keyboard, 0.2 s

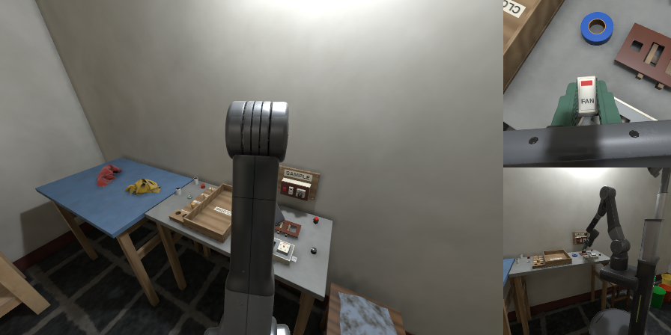R 48 605 582, -9 80 60, 99 1 13, 21. Base. Camera 720, 0 47 88, 100 0 0

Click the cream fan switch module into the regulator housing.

> d11 s11 i1 e8 l1 x11
